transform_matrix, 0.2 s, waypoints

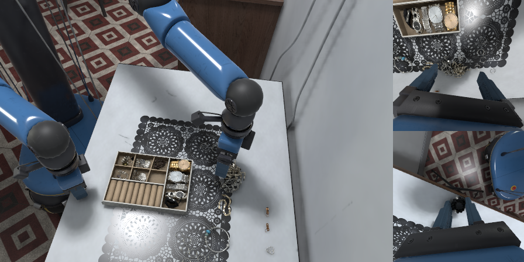R 521 -119 12, 0 0 -100, -99 17 0, 33. L 713 217 86, 0 0 -100, -49 87 0, 94. Camera 944 -126 745, -42 41 -81, 63 77 6
right matrix: -0.172 -0.985 0.003 0.521 -0.985 0.172 -0.001 -0.119 0.000 -0.003 -1.000 0.012; gripper: 0.033
left matrix: -0.873 -0.488 0.004 0.713 -0.488 0.873 -0.003 0.217 -0.002 -0.005 -1.000 0.086; gripper: 0.094

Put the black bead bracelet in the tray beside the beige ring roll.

right matrix: -0.172 -0.985 0.002 0.521 -0.985 0.172 0.000 -0.119 0.000 -0.002 -1.000 0.012; gripper: 0.027
left matrix: -0.873 -0.488 -0.001 0.714 -0.488 0.873 0.006 0.223 -0.002 0.006 -1.000 0.087
